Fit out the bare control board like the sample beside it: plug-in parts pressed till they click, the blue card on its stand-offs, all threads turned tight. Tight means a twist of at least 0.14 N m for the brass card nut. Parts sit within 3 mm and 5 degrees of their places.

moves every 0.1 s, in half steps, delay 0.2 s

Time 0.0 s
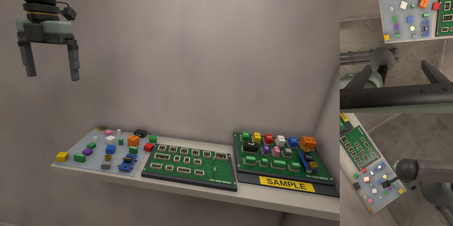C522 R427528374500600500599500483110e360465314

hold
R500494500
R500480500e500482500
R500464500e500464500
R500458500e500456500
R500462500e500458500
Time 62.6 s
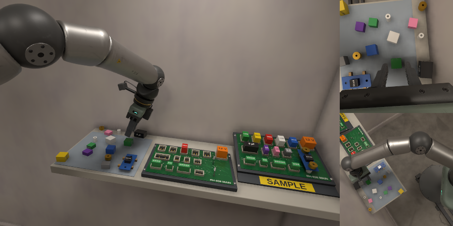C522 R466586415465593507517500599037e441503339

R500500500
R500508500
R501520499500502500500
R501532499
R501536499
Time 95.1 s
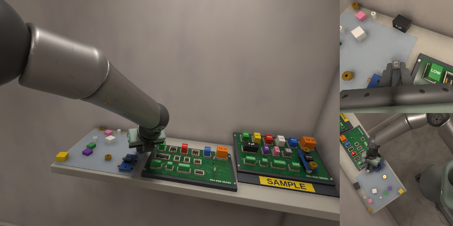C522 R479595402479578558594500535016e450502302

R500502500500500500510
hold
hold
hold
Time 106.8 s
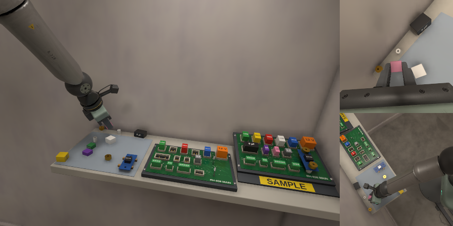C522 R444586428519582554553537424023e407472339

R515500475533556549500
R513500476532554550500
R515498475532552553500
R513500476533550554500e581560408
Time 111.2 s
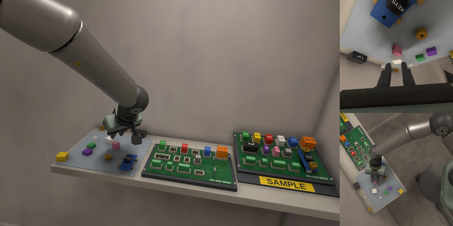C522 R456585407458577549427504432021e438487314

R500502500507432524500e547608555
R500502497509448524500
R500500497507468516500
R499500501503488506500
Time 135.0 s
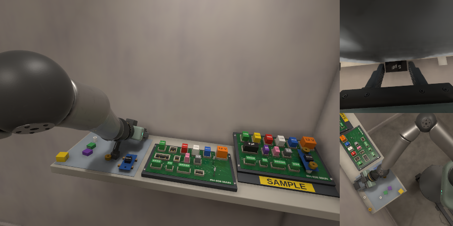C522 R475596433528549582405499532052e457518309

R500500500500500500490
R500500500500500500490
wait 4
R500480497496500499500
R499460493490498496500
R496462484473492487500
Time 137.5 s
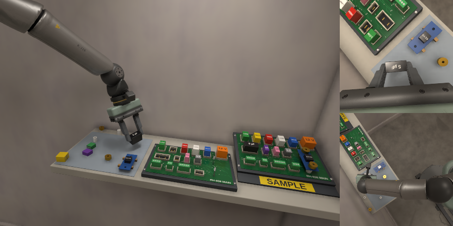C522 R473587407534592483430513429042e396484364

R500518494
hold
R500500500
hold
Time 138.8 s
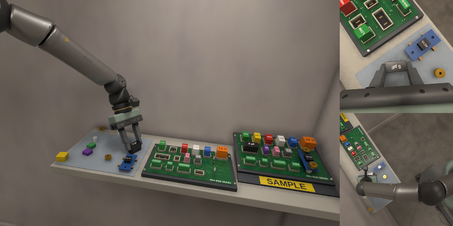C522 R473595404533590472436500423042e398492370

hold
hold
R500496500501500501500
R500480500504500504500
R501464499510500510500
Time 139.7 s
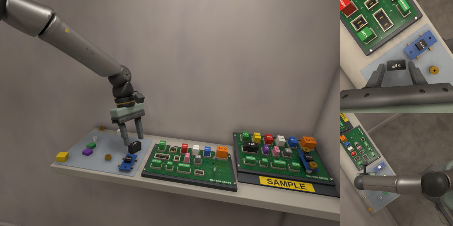C522 R473589404523595480436500423052e402487363

R500500500515500519500
R501500501506500506500
hold
hold
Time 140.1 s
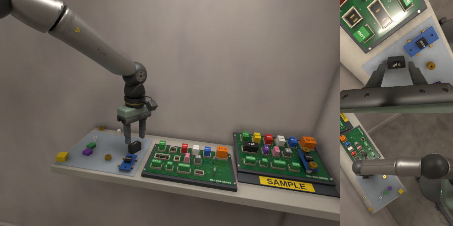C522 R473587404500600499436499423052e414484353

hold
R500502500
R499514499
R499526499
R500530500
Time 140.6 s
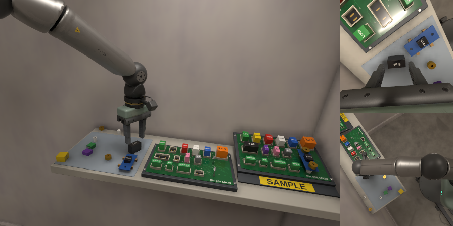C522 R473588404499600500436499423052e414485353

R500528500
R500518500
hold
hold
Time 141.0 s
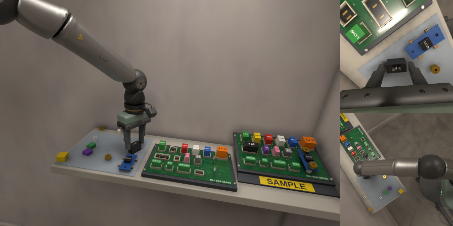C522 R473594404499600499436499423052e415487354

R500500500501500499460
R500500500500500500460
R500500500500500500460
R500500500500500500490
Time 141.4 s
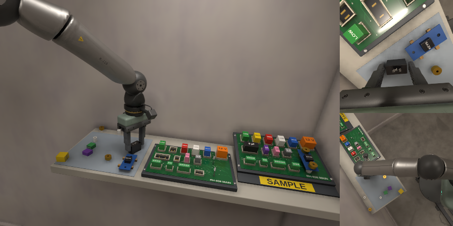C522 R473594404500600500436500423044e415487354

R500500500500500500490
R500500500500500500490
hold
hold
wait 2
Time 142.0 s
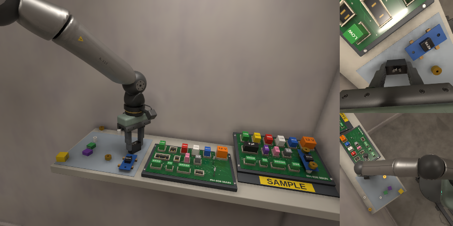C522 R473594404500600500436500423042e415487354

hold
R500478500
R503456500500502500500
R513446493500514500500
R526448486500530500500
R543464478500550500500
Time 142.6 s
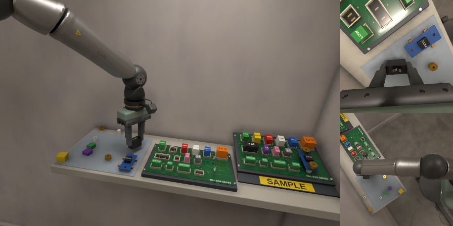C522 R474588403500600500434500425042e414485353

R557484470500570500500
R566498464500578500500
R566500464500578500500
R563506467500574500500
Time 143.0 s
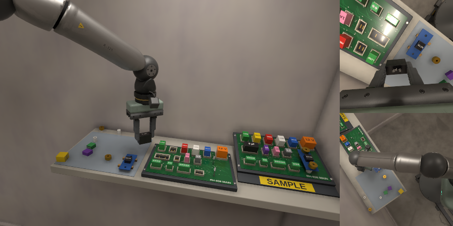C522 R484582398500600500408500460042e415485352

R557516470499568499500
R536524479499544499500
R516528490501520499500
R506518497
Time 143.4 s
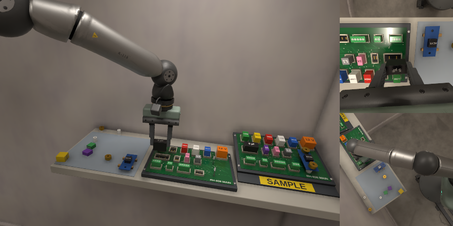C522 R497584391499600500401500512042e421492354

hold
hold
hold
R500510500497500500500
R500520500496500501500
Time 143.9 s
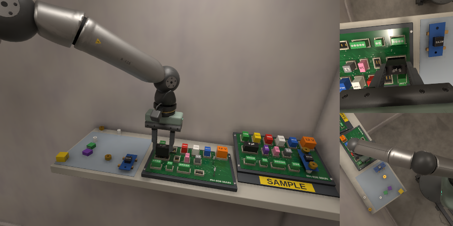C522 R498587390500600500402500517042e423494354

R499528501
R500532500
R500538500
R500538500
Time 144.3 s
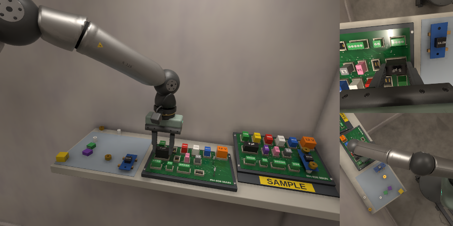C522 R498590390499600498401500517042e424496355

R500538500
hold
hold
R499518501
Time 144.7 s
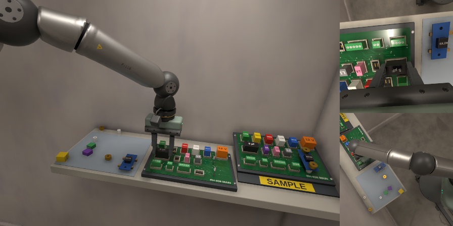C522 R498591390500600500401500517042e424496355

R499502501
R500498500
R500496500
hold
hold
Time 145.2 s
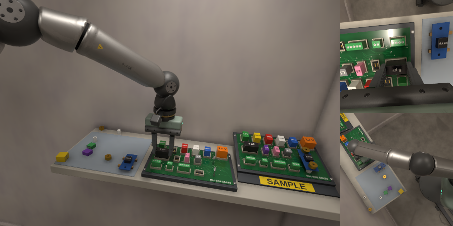C522 R498591390500600498401500517042e424496356

R500496500500500500510
R500496500500500500508
hold
hold
R500490500
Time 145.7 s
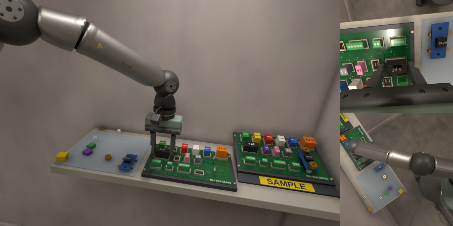C522 R498590390500600499401500517050e423496356

R500470500
R492452500500494503500
R475442500500486508500
R449452499503470517500
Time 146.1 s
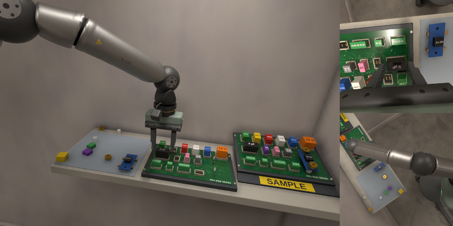C522 R498586390499600498401500517050e423494355

R418474496505450526500
R400490494509438533486
R393496495512436536500
R393498495518436536500e501478466
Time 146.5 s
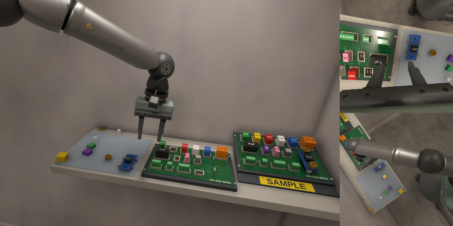C522 R484577389485599499402485487048e419487350

R393498495523436536500
R394498494526438536500
R391498497529440536500
R393498495535442536500
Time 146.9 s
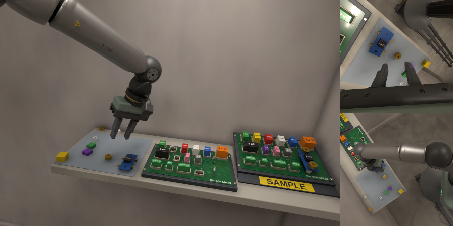C522 R461577388460592500427468440036e418482343

R393498495538446536500
R393500495540448536500
R393500495545450535500
R408512494541460530500
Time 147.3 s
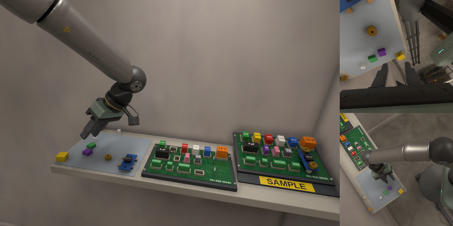C522 R436576387437578500469475408036e418479338

R435532496529474522500
R463542499518484513500
R484540501
R496528501
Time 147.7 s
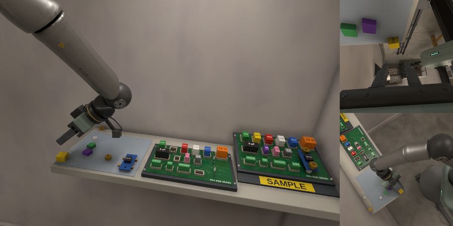C522 R420579386424565500497496400036e421480336

R500514500
hold
hold
hold
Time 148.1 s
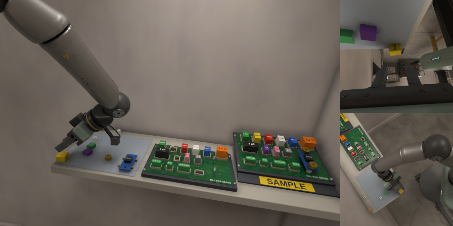C522 R418586386422563500500499400036e424483338

R501512499
R501526499501500501500
R500534500
R500536500
R500532500
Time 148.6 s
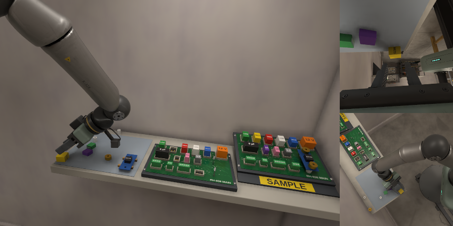C522 R418589386422563500500500400036e426485338

R500522500
R500512500
hold
hold
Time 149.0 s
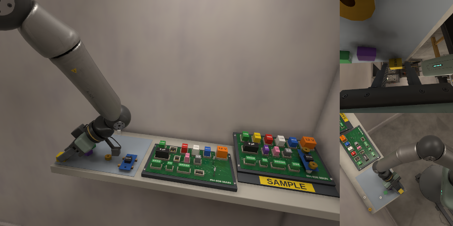C522 R418595386422563500500500400036e429489340

R500500500500500500463
hold
hold
hold
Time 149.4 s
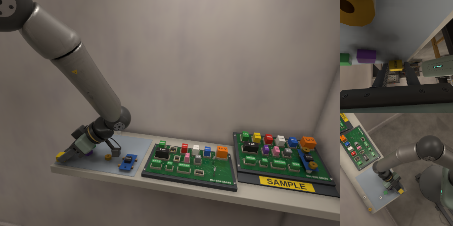C522 R418596386422563500500500400027e429489341

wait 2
R504478501504496499500
R513458504511492495500
R532460510533484488500
R551472515554472481500
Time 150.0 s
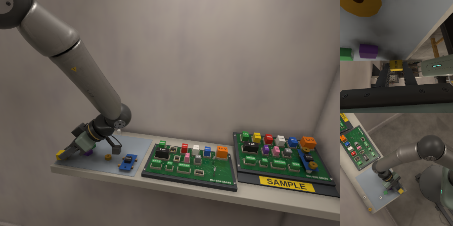C522 R419592387423563500502503400026e428488340

R562486518564464474500
R566494522568462470500
R566498522566460467500
R566500519563458464500
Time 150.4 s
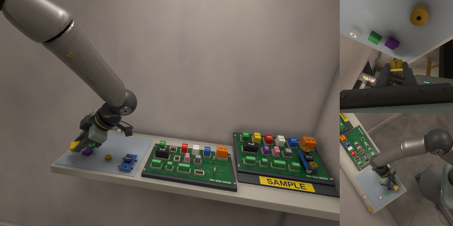C522 R430587390433573512527540412026e427483333

R565500521560456461500
R568500521559456457500
R566498522556454454500
R566498522552454453500
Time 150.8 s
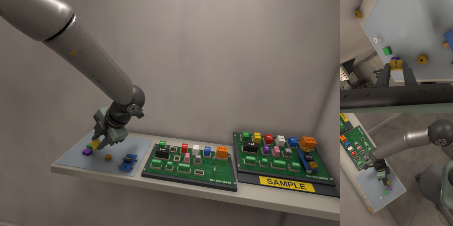C522 R445587395448580530565560453026e431483324

R566498522549454450500
R565498521549454447500
R566502519545456446500
R562508518538460447500
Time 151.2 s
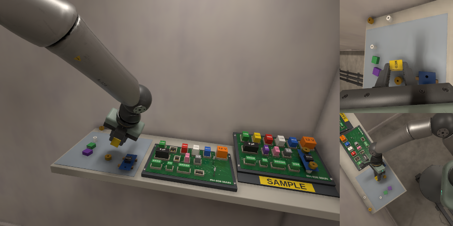C522 R460587400465581546592538503026e436485315

R541518513525472462500
R520526506513486482500
R506518503506494492500
R501506501
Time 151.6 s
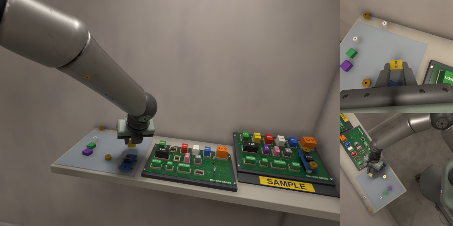C522 R471589403477578558595504532026e443491307

hold
R500500500
R499502499
R499514499
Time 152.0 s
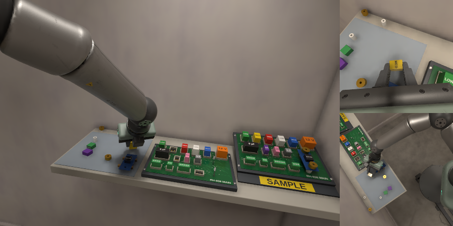C522 R472591404478578559594500534026e444494306

R500524500497500500500
R500516500
R500506500
hold
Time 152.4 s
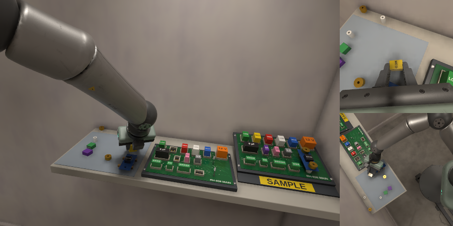C522 R471594403478578558594500534026e445495307

hold
R501502499500500500510
hold
hold
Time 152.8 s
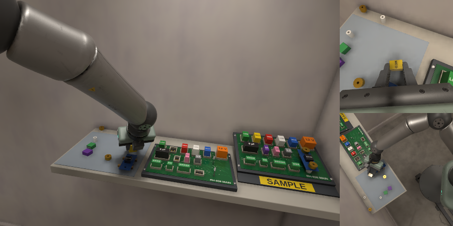C522 R471594404478578558594500535026e445495307

hold
R500490500496500499500
R500474500492500497500
R499468501480500494500
R499474501462500487500
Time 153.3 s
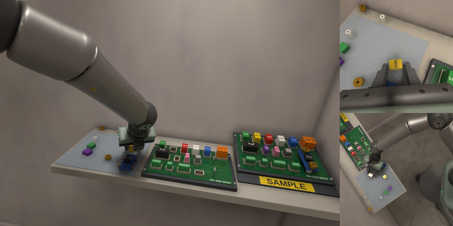C522 R472594403479578558594500534036e445494307

R499482504448500481500
R497490503442500478500
R501496501444500479500
R501496501452500482500
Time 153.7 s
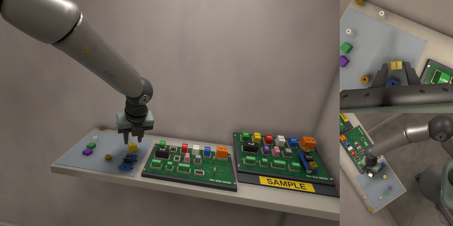C522 R471588404486593535594501535036e433484323

R500498500468500487500
R500500500485500493500
hold
hold
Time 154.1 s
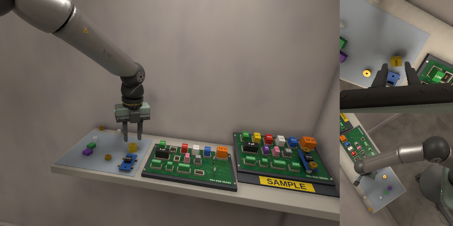C522 R471587404499600502594500534036e424484340

hold
R500518500
R499534501500502500500
R499538501
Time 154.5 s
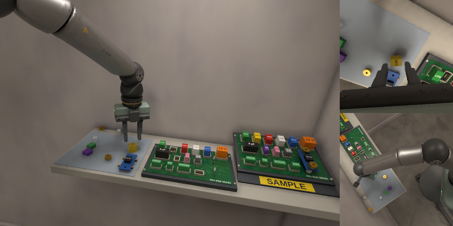C522 R471588404500600500594500534036e423484341

R499534499
R500520500
hold
R500500500
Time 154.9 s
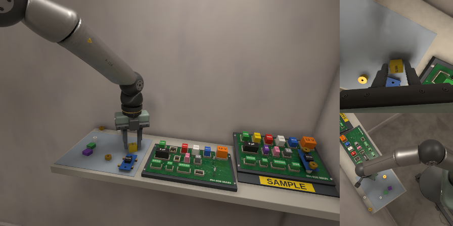C522 R471595404500600500594500534036e425487343

R500500500500500500463
hold
hold
hold
